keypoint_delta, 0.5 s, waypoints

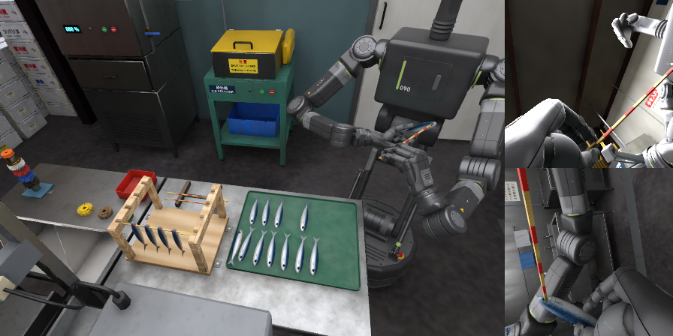R 482 590 773, 88 -37 30, 47 67 -58, 8, tips 16 30 124, 15 61 125, 7 46 62, -10 43 56, -22 42 50. L 352 545 623, -49 17 85, -9 97 -24, 0, tips 16 -40 123, 21 -55 126, 3 -51 125, -13 -48 121, -28 -49 109. Base. Camera 876, -4 68 73, 100 7 0

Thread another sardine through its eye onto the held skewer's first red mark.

R449500464505508494497497503t499510497i502490497m500500500r500500500l500500500 L500500500t500485495i499510496m501505498r501502499 B500500500
